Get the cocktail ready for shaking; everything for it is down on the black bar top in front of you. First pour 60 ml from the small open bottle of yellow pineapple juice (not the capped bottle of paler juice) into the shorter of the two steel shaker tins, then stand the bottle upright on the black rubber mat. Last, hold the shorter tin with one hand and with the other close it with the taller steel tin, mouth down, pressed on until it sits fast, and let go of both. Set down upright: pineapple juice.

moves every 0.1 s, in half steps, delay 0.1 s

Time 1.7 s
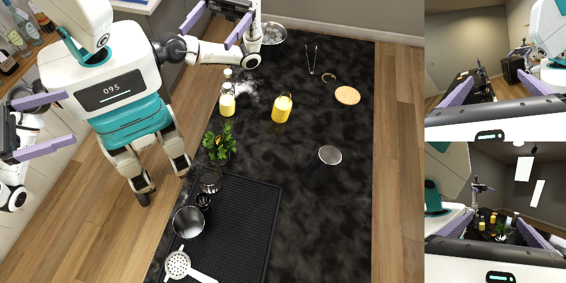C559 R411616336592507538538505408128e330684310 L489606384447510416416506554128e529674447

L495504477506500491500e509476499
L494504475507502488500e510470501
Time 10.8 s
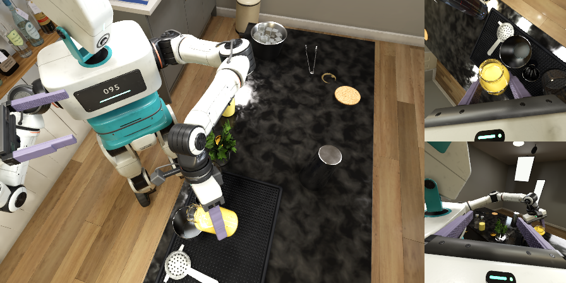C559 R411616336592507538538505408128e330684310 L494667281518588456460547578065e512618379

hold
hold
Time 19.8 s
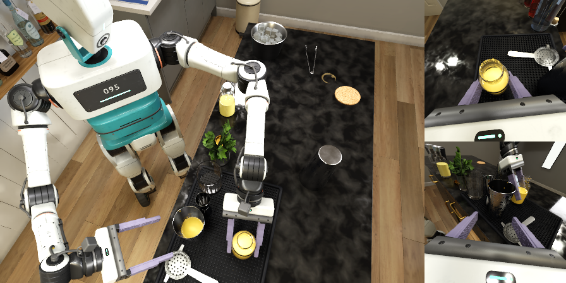C559 R459691280579550535541501409099e359685308 L512697269490578438401500516070e524643386

R514506503
hold
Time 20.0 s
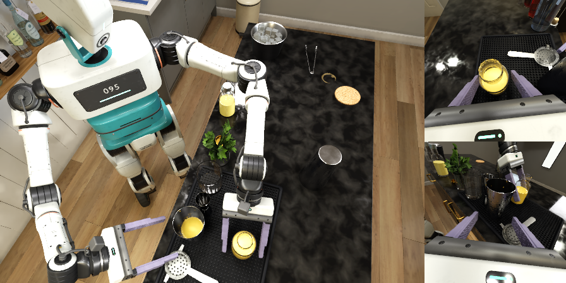C559 R461692280579550535540500408099e360685308 L512697269490577437401501516098e524643386

hold
hold
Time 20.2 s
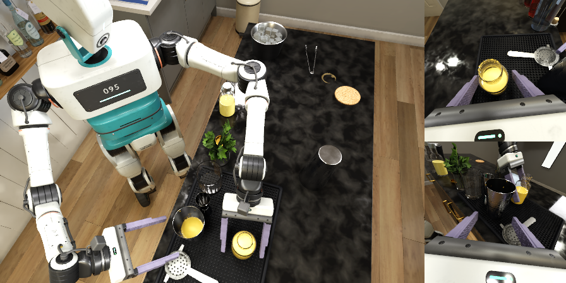C559 R461692280579550535540500408099e360685308 L512697269491578438401501516098e524643386

hold
R500500500
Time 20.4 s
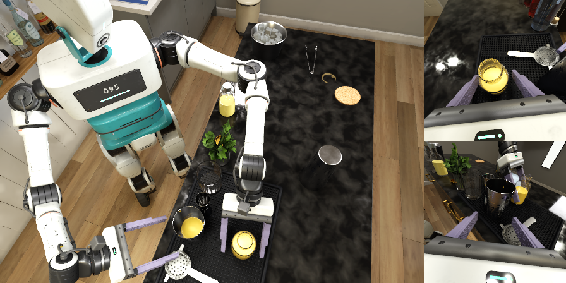C559 R461692280579550535540500408099e360685308 L512697269491578438401501516098e524643386

hold
hold
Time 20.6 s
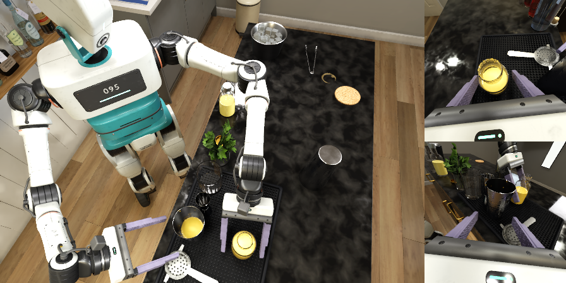C559 R461692280579550535540500408099e360686308 L512697269491578438401501516098e524643386

L502482515
L506462532
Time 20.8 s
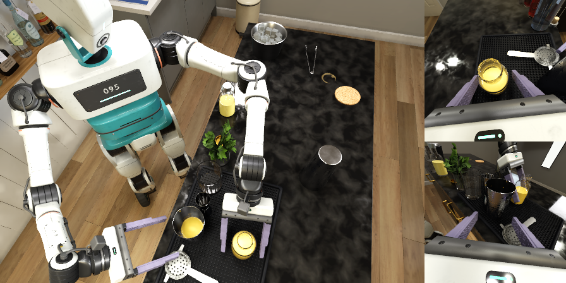C559 R461692280579550535540500408099e360686308 L512696270490578438401501516098e525643388

L511438547
R503500501 L516424559500498500503
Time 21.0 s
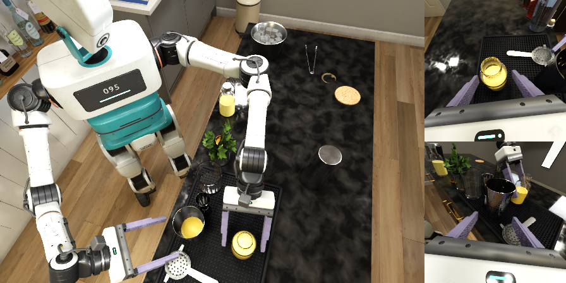C559 R461692280579550535540500408099e360686308 L513690275491577437401501516098e528640393

R512502504 L529418557501492502500
R526506512 L542418551501490502500
